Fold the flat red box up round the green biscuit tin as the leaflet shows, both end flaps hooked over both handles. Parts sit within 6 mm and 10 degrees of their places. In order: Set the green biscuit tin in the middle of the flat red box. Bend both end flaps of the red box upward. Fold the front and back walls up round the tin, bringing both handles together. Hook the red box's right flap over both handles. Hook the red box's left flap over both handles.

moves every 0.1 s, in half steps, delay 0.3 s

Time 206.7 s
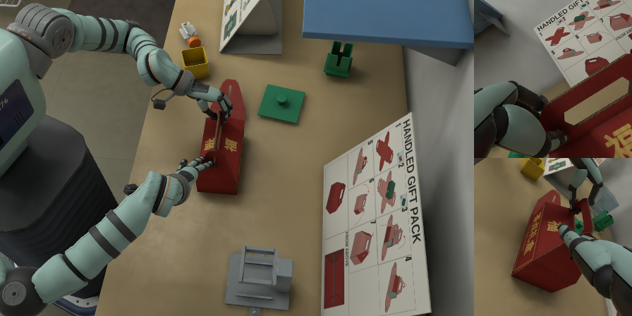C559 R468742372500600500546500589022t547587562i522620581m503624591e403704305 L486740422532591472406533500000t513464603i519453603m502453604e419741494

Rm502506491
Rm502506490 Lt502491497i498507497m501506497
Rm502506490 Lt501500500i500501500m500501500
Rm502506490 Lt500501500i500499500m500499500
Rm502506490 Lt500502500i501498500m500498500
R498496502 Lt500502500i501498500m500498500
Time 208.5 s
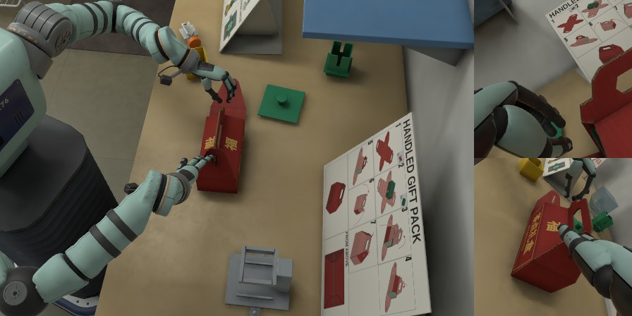C559 R468741373500600501546499589026t547587562i522620581m504632581e403704305 L488742444525591468404527502011t513473604i518448605m503448605e403729511

Rm500498502 L509524600485508523500
Rm500498502 L508532589486506521500i500499500
Rm500498502 L506550571488504515500e507514493
Rm500500501 L502562538495504510500e510534483
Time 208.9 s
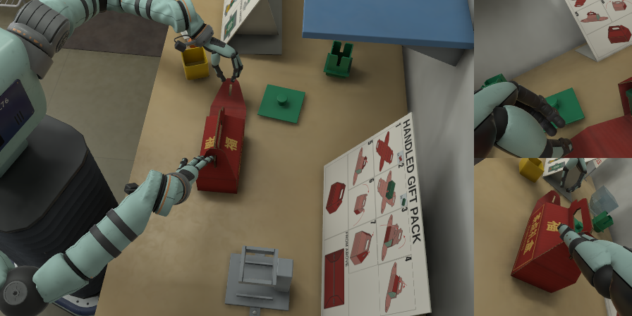C559 R469742373500600500546500589026t547587562i522620581m504630584e403704305 L490748466506590457401510506013t512474604i518448605m503447605e397718518

L497564494
L494548463500500502500
Rm500501499 L493524451500500500500
Rm500501498 L493498457
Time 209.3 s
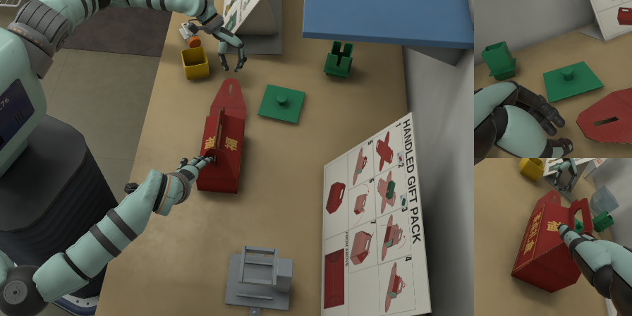C559 R469742373500600500546500589025t547587562i522620581m504629586e403704305 L492760478496587450400500510013t512474604i518447605m503447605e398724515

L495476473
L496462485
Rm500501498 L495456487
Rm500501498 L496450481
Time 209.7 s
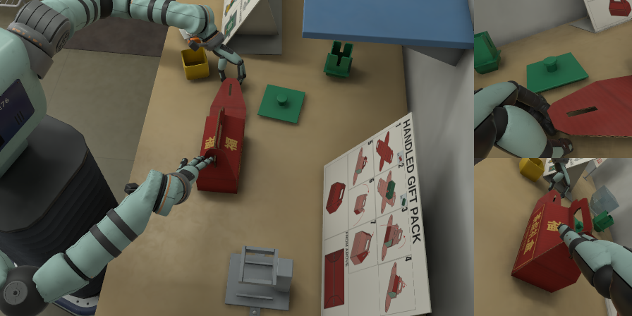C559 R469742372500600500546500589025t547587562i522620581m504629586e403704305 L491764469495587450400500510013t513474604i518447605m503447605e399725515

L497442473
L496442465
L494448459
L493456455
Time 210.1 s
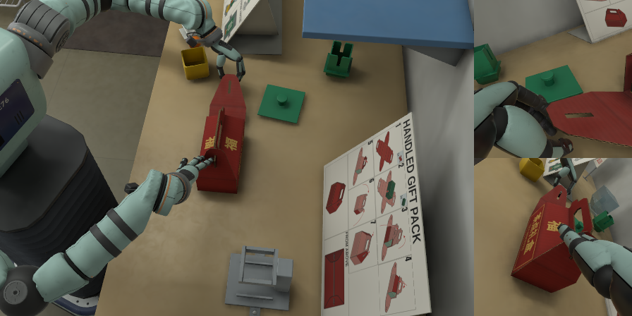C559 R469742373500600500546500589024t547587562i522620581m504627588e403704305 L490755466495587450400500509013t513474604i518447605m503447605e401719517

L493464451e524488499
L493472451e527492495
L494476449e529490495
L492480449i499500500e531490493
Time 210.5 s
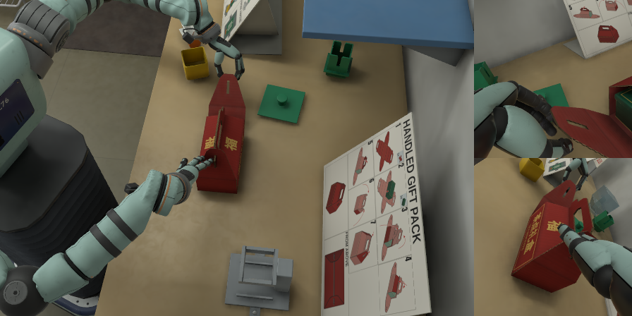C559 R469742373500600500546500589024t547587562i522620581m504627589e403704305 L490745457495587450400500509013t513474604i518447605m503447605e405714518

L492486449e531494491
L493488453e531494489
L493486457e529496489
L494486459
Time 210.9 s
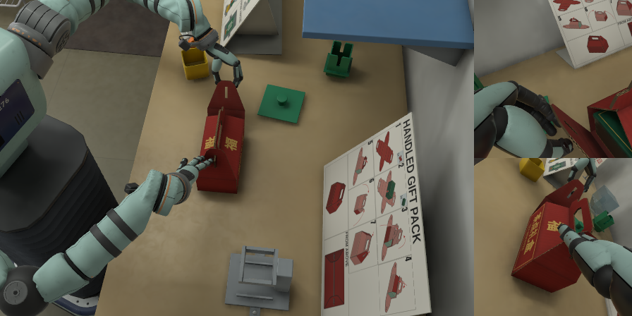C559 R469742373500600500546500589024t547587562i522620581m504627589e403704305 L488741446495587450400500509013t513474604i518447605m503447605e411712517

L494490463
L494490467i501500501
L495488469
L495490471
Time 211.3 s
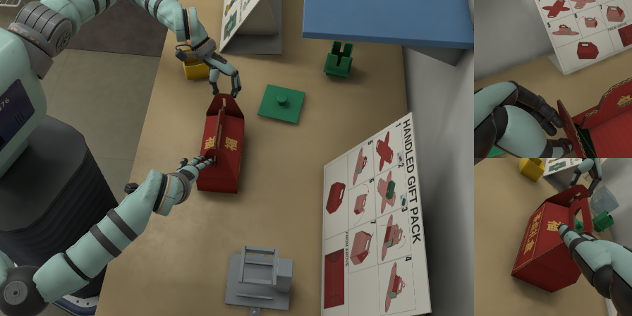C559 R469742373500600500546500589024t547587562i522620581m504627589e403704305 L488739436495587450400500509013t513474604i517447605m503447605e417710515

L495492475
L496492481i500500499
L495494489
Rm501504495
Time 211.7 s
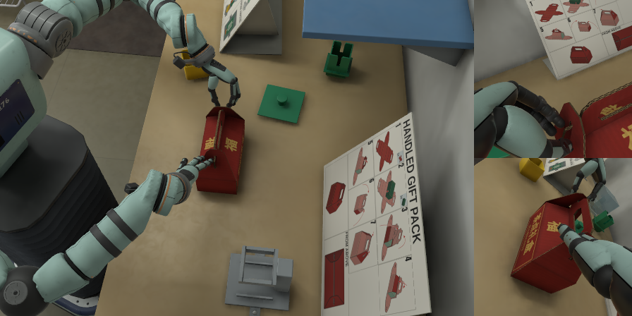C559 R469742373500600500546500589024t547587562i522620581m504626589e403704305 L487737430495587450400500509013t513474604i518447606m503447605e421709513

Rm501504494
Rm501504494 Li501501500
R496494485m501505493 L497492512t500507500i501494500m500494500
R490484459m501505492 L498484540t500512500i502487500m500488500
R481468438m500503496 L495468564t500517500i501483500m500484500
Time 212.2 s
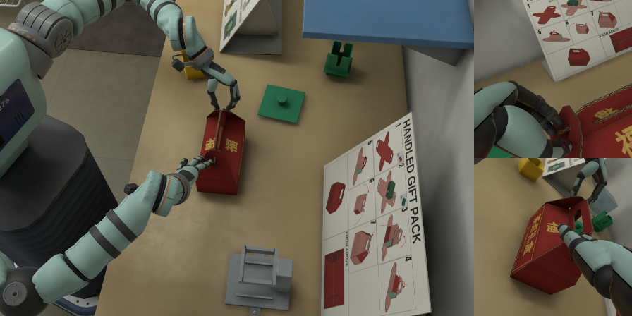C559 R469742372500600501547499588023t547587562i522620581m503626590e403704304 L487737429496587450400500509014t513474604i517447605m503447605e422709513

R469450430m500500499 L486450573t500518500i500482500m500482500e451484525
R467446436 L481446566t500519500i499483500m500482500
R473454449m500500499 L482456552t500518500i499483500m500481500
R483470468m500500499 L490472535t500516499m500484500
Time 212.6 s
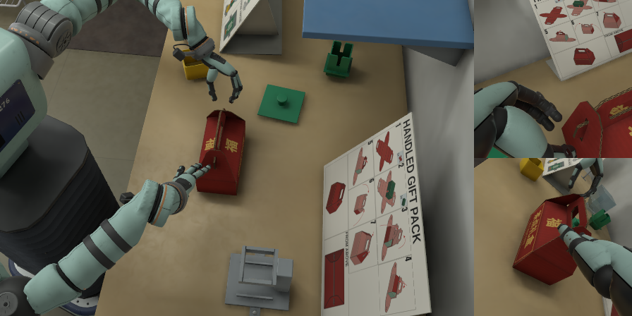C559 R466737362501600500546499589024t547587562i522620581m504628587e398701295 L487732439495586450400500510040t512486604i519433605m503434605e413706518

R493486487 L496486516i500493499
Rm500501499 Li500496499
Rm500504495
hold
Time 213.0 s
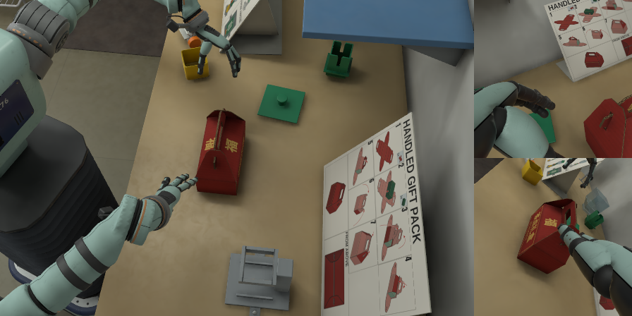C559 R461729353501600500546499589023t547587562i522620581m504625591e394698290 L484724449496586450400500510080t512507604i518414605m503413606e408705520

hold
hold
hold
hold
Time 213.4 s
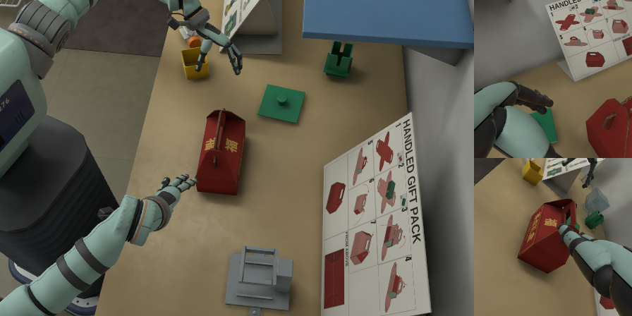C559 R461729353500600500546500589023t547587562i522620581m504626590e394698290 L484724449495587450400500510080t512510603i518411604m503410606e408705520

hold
hold
hold
hold
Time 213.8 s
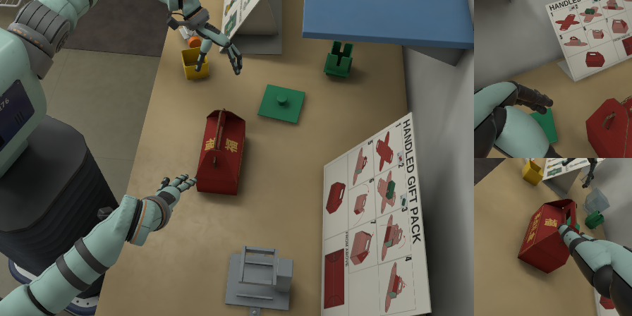C559 R461729353500600500546500589023t547587562i522620581m504626590e394698290 L484724449495587450400500510080t512510603i518411604m503410606e408705520

hold
hold
hold
hold
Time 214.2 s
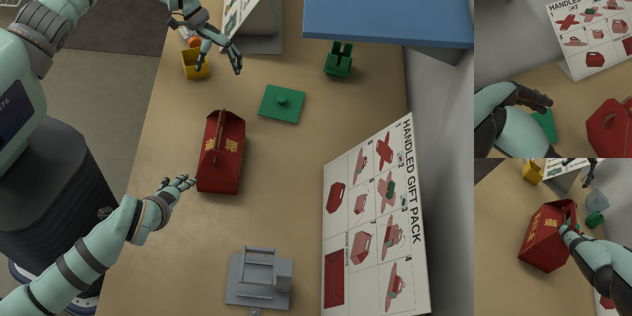C559 R461729353500600500546500589023t547587562i522620581m504626590e394698290 L484724449495587450400500510080t512510603i518411604m503410606e408705520

done
